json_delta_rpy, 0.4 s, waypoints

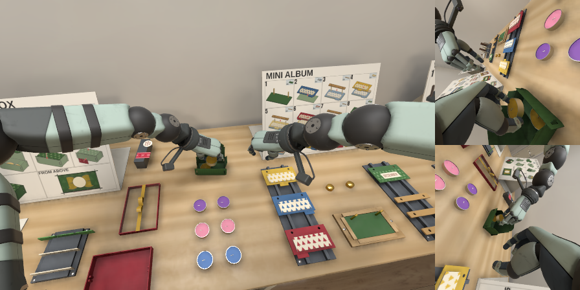R 478 -123 126, 33 -9 -94, 39 92 4, 17, tips 12 19 105, 13 60 106, 5 36 62, -8 34 55. L 517 18 64, 34 -6 -94, 7 100 -4, 20, tips 13 -16 104, 13 -61 106, 5 -37 56, -8 -35 50. Base. Head 0 46. Camera 134 -1 525, 69 0 -72, 0 -100 0

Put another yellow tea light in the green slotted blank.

{"right": {"position": {"x": -2.0, "y": -6.0, "z": 0.0}, "rotation": {"roll": -0.9, "pitch": 0.0, "yaw": -1.2}, "grip": 0.20, "thumb": {"thumb_x": 0.1, "thumb_y": -0.1, "thumb_z": 0.0}, "index": {"index_x": -0.2, "index_y": -0.4, "index_z": 0.0}, "middle": {"middle_x": 0.0, "middle_y": 0.0, "middle_z": -0.1}, "ring": {"ring_x": 0.0, "ring_y": -0.2, "ring_z": 0.7}}, "left": {"position": {"x": 2.0, "y": -2.0, "z": -2.0}, "rotation": {"roll": 0.0, "pitch": -0.1, "yaw": 0.1}, "grip": 0.07, "thumb": {"thumb_x": -0.3, "thumb_y": -5.0, "thumb_z": -1.1}, "index": {"index_x": -0.1, "index_y": 4.4, "index_z": -1.3}, "middle": {"middle_x": 0.0, "middle_y": 0.0, "middle_z": 0.8}, "ring": {"ring_x": 0.0, "ring_y": 0.0, "ring_z": -0.1}}, "base": {"forward": 0.1, "left": -0.1, "turn_left": 0.0}}
